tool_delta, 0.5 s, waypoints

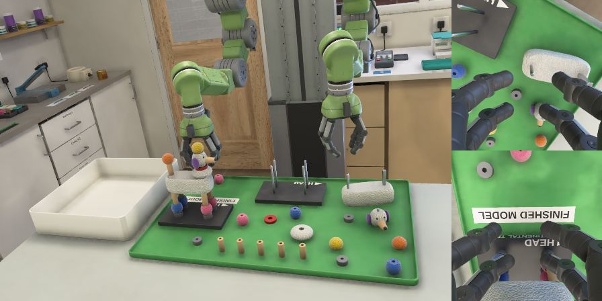R -142 517 1128, 0 100 1, 95 0 -31, 37, tips 18 -31 147, 18 21 147, -18 21 147, -18 -21 147. L 235 477 1017, 0 100 1, 99 0 10, 37, tips 18 32 147, 18 -21 147, -18 -21 147, -18 21 147. Base. Camera 647, -6 40 92, 99 15 0

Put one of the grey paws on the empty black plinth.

R478469533500499500475t500513500i500496499m500496499r500504499 L465492520500499483467t500485500i500504500m500504500r500496499 B500500500
